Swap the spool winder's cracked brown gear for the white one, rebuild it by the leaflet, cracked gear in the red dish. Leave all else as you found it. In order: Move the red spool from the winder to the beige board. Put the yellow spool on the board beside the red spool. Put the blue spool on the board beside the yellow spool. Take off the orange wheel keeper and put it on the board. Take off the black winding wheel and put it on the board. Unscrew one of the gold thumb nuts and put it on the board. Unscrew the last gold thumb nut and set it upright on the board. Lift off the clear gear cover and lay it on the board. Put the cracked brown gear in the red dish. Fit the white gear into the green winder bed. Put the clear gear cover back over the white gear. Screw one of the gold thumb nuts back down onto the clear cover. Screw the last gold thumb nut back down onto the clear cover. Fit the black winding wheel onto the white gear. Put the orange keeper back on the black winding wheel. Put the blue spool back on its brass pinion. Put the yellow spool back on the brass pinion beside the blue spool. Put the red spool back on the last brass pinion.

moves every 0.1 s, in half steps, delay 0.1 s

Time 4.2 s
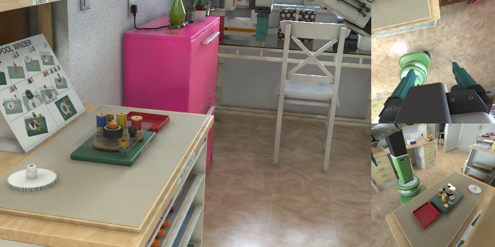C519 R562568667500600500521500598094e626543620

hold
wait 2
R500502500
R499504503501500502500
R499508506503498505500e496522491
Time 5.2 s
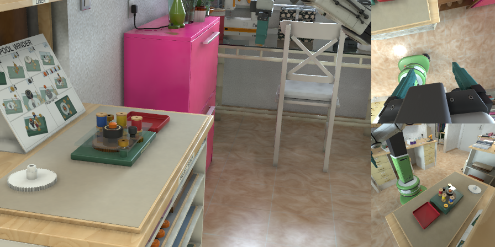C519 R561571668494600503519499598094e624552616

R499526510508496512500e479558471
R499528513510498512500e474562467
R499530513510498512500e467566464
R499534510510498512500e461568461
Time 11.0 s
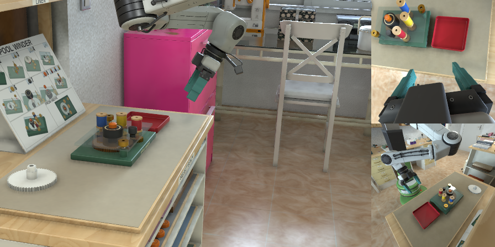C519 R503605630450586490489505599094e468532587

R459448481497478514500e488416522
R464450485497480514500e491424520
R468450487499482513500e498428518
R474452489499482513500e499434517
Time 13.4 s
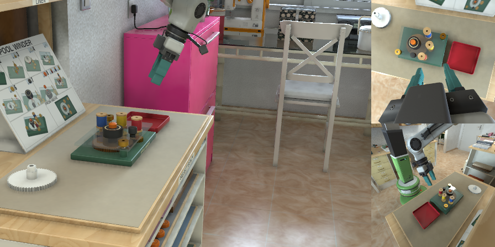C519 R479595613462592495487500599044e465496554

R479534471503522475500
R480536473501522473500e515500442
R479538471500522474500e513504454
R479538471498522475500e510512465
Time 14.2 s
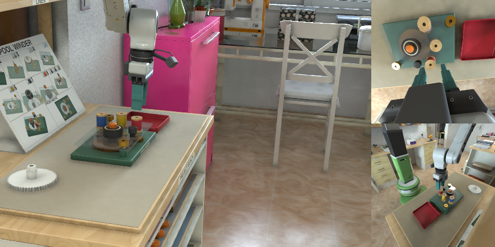C519 R469612601499600501519499598039e469501536

R498510497
R501504497
hold
R500500500
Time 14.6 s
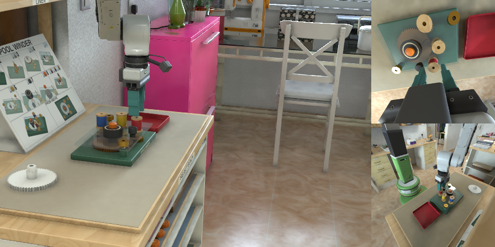C519 R469613601500600501521500598039e469502536

R500500500
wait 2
R502520499500502500500
R503540501e497542502
R501548502
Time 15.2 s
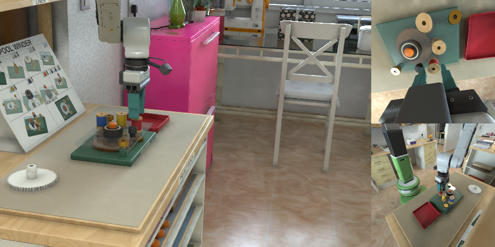C519 R469618600500600500522500598039e469507536

R501544502e502550496
R500532500e503540498
R500514500
R500502500
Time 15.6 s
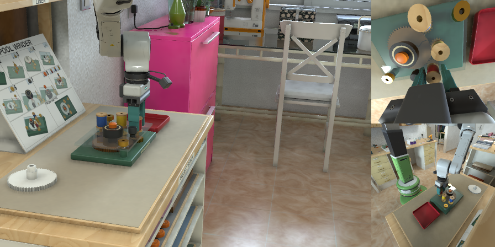C519 R469624601500600500521500598039e469514536

hold
hold
R500500500498500501461
hold
hold
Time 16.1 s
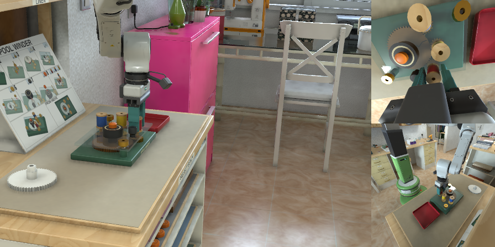C519 R469625601500600500521500598039e469514536

hold
hold
hold
hold
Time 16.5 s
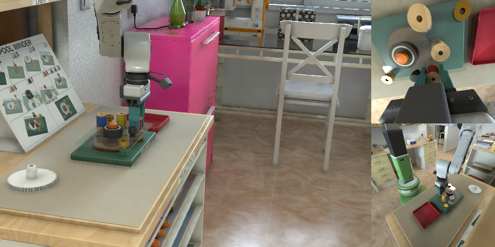C519 R469625601499600500521500598031e469514536

hold
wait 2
R500486500
R500472500
R502462499
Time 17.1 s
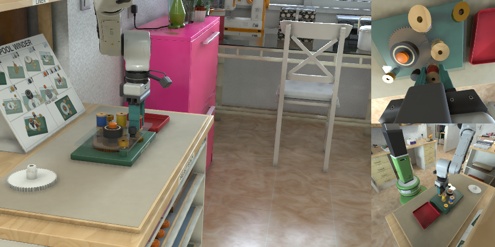C519 R469622601499600500522500598031e469512536

R507458500
R533464510e498476504
R562478519e492488517
R579496523e489504526
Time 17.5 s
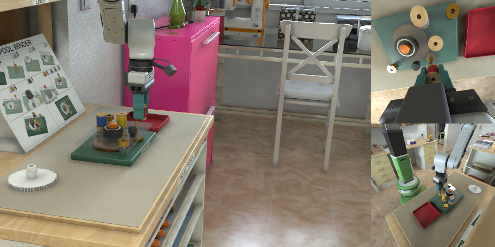C519 R476615603499600500521500598031e469508536

R580516520e488522534
R566544517501500497500
R548564512
R528572506
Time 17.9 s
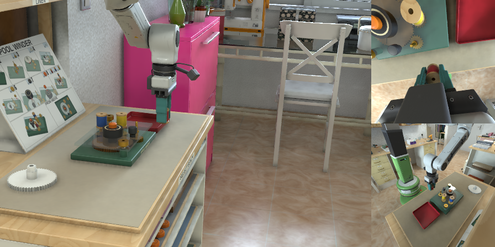C519 R491625606501600500521500598031e467517542

R514566503e501552521
R504546502
R501524502
hold
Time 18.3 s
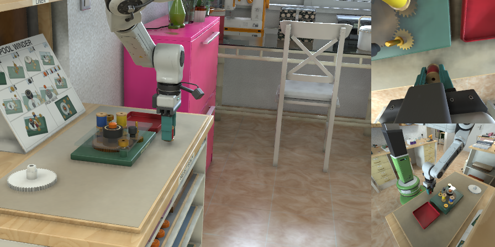C519 R492634607501600500521500598031e468525545

hold
hold
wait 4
R500508500
R500516500
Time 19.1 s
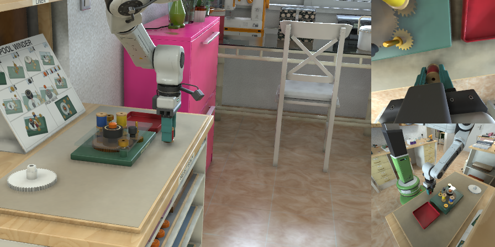C519 R492634607500600500521500598031e468525545

R500514500
R500508500498500501510
R500502500498500501508
hold
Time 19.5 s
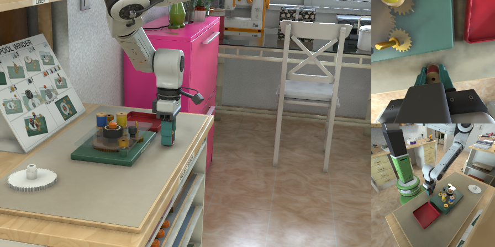C519 R492637607500600499521501598031e468527546

hold
hold
hold
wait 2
R500484500
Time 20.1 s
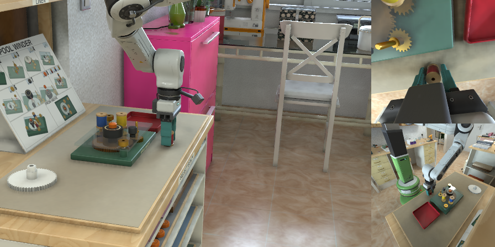C519 R492636607500600499521501598039e468527546

R500468500
R500456500
R500450500e494458494
R491432501e495444492
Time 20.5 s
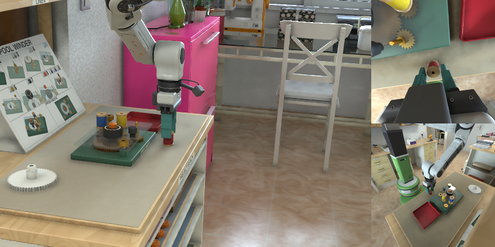C519 R491626607500600499521501598039e467521544

R478418502e497432485
R452426503e500432478
R427446505
R411470506
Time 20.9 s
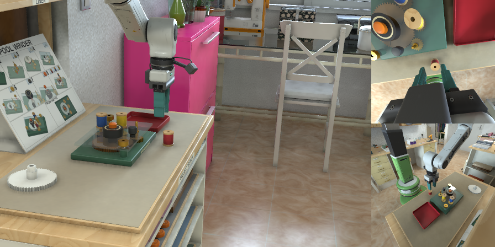C519 R482613607500600499521501598039e467508541

R406488506e503490493
R406500506
R413504506e498510504
R440506503e498508504
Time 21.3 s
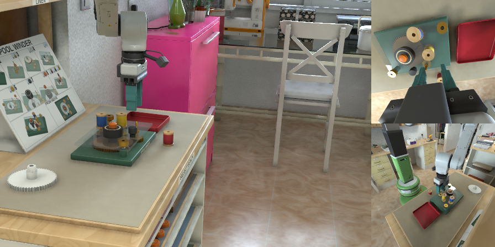C519 R460612609500600499521501598039e467508540

R468510502501500502500e498506501
R488508500
R496502500
hold
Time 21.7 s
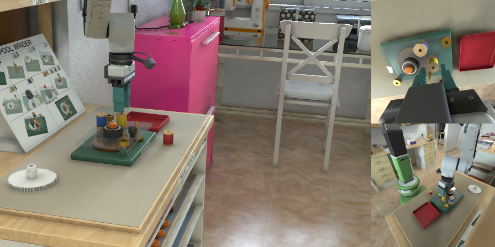C519 R457613609500600500521500598039e467509541

hold
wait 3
R500518500
R500538500
R502548499
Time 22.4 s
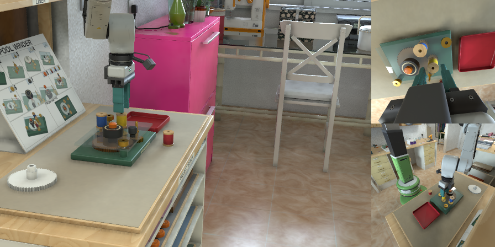C519 R458616609500600500521500598039e467512542

R502544499
R500530500
R500514500
R500504500e499500503
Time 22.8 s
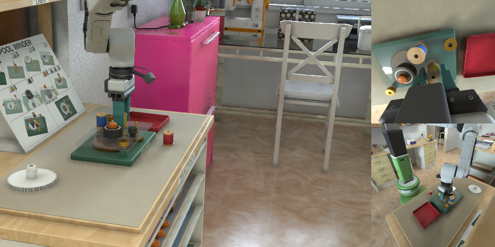C519 R458624609500600500521500598039e467517543

Re499498503
hold
R503500501500500500461
hold
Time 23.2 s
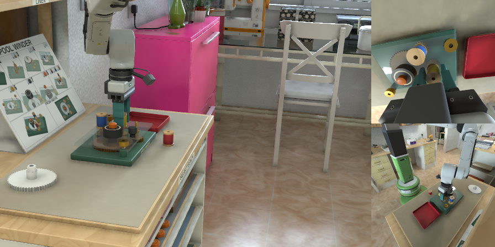C519 R458624609500600500521500598039e467517543

hold
hold
hold
hold
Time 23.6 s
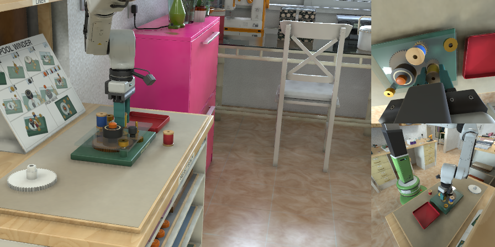C519 R458624609500600500521500598031e467517543

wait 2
R500486500
R500472500
R500462500e500472493
R506458501e500468496
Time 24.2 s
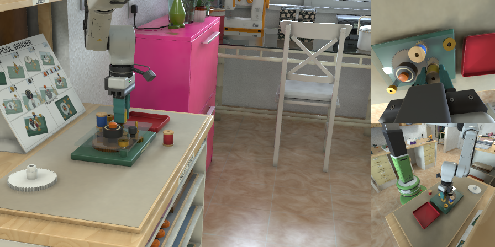C519 R458620609500600500521500598031e467514542

R535466510e498472504
R569478522e494478513
R587488527e492490524
R592498528e490500533
